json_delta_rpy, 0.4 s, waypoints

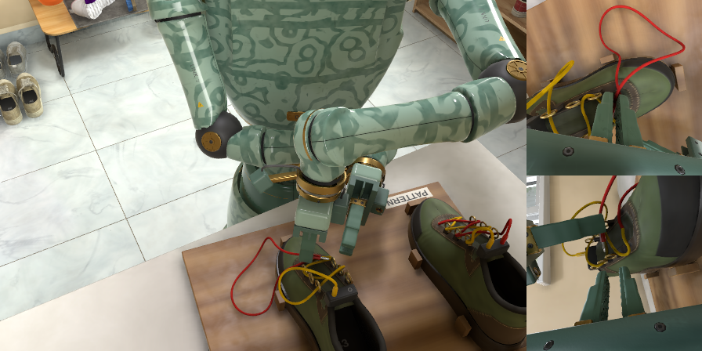R 499 48 122, 95 -31 -10, -12 -3 -99, 14. L 520 -20 134, 21 -9 -97, -95 22 -23, 6. Base. Camera 1000 -104 862, -66 2 -75, 3 100 1

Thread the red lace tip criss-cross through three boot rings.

{"right": {"position": {"x": -0.1, "y": -0.2, "z": -0.4}, "rotation": {"roll": 0.2, "pitch": 0.2, "yaw": 0.1}}, "left": {"position": {"x": 0.9, "y": 4.0, "z": -6.2}, "rotation": {"roll": 0.7, "pitch": 0.4, "yaw": 1.2}, "grip": 0.00}}
